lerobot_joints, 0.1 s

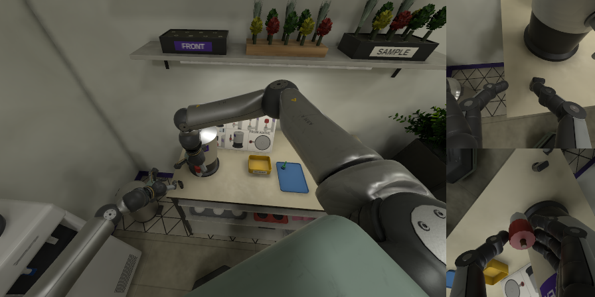R joints 91 20 -108 87 -73 -9 137, 584 -113 172, 15 -7 -99, 93 35 12, 36, tips 0 -26 145, 23 24 147, 0 27 147, -23 25 146. L joints 25 30 -47 92 -26 -30 136, 619 39 94, 58 -49 -65, -64 -77 1, 36, tips 0 27 145, 23 -103 129, 0 -26 146, -23 -102 129. Torso joints 857. Base. Head -25 47. Camera 129 -33 783, 62 -28 -73, -42 -91 0
{"right_j1.pos": 90.6, "right_j2.pos": 20.3, "right_j3.pos": -107.9, "right_j4.pos": 87.1, "right_j5.pos": -72.6, "right_j6.pos": -8.6, "right_j7.pos": 137.1, "right_grip.pos": 29, "right_thumb_x.pos": 0.0, "right_thumb_y.pos": -26.4, "right_thumb_z.pos": 144.8, "right_index_x.pos": 23.0, "right_index_y.pos": 24.1, "right_index_z.pos": 146.7, "right_middle_x.pos": 0.0, "right_middle_y.pos": 27.3, "right_middle_z.pos": 147.1, "right_ring_x.pos": -23.0, "right_ring_y.pos": 24.7, "right_ring_z.pos": 146.4, "left_j1.pos": 24.9, "left_j2.pos": 30.1, "left_j3.pos": -47.3, "left_j4.pos": 92.4, "left_j5.pos": -26.2, "left_j6.pos": -30.3, "left_j7.pos": 136.5, "left_grip.pos": 28, "left_thumb_x.pos": 0.0, "left_thumb_y.pos": 27.4, "left_thumb_z.pos": 145.2, "left_index_x.pos": 23.0, "left_index_y.pos": -102.5, "left_index_z.pos": 129.2, "left_middle_x.pos": 0.0, "left_middle_y.pos": -26.2, "left_middle_z.pos": 146.1, "left_ring_x.pos": -23.0, "left_ring_y.pos": -102.3, "left_ring_z.pos": 129.2, "t1.pos": 856.8, "forward.pos": 0.0, "left.pos": 0.0, "turn_left.pos": 0.0, "pan.pos": -24.6, "tilt.pos": 46.8}

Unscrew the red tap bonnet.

{"right_j1.pos": 91.1, "right_j2.pos": 20.2, "right_j3.pos": -108.6, "right_j4.pos": 87.2, "right_j5.pos": -72.2, "right_j6.pos": -8.1, "right_j7.pos": 131.6, "right_grip.pos": 16, "right_thumb_x.pos": 0.0, "right_thumb_y.pos": -22.6, "right_thumb_z.pos": 144.8, "right_index_x.pos": 23.0, "right_index_y.pos": 21.6, "right_index_z.pos": 146.3, "right_middle_x.pos": 0.0, "right_middle_y.pos": 25.4, "right_middle_z.pos": 146.5, "right_ring_x.pos": -23.0, "right_ring_y.pos": 21.4, "right_ring_z.pos": 146.4, "left_j1.pos": 24.9, "left_j2.pos": 30.1, "left_j3.pos": -47.3, "left_j4.pos": 92.5, "left_j5.pos": -26.2, "left_j6.pos": -30.3, "left_j7.pos": 136.5, "left_grip.pos": 29, "left_thumb_x.pos": 0.0, "left_thumb_y.pos": 27.3, "left_thumb_z.pos": 145.3, "left_index_x.pos": 23.0, "left_index_y.pos": -102.8, "left_index_z.pos": 128.9, "left_middle_x.pos": 0.0, "left_middle_y.pos": -26.1, "left_middle_z.pos": 146.1, "left_ring_x.pos": -23.0, "left_ring_y.pos": -102.8, "left_ring_z.pos": 128.6, "t1.pos": 856.8, "forward.pos": 0.0, "left.pos": -0.2, "turn_left.pos": 0.0, "pan.pos": -24.6, "tilt.pos": 46.8}
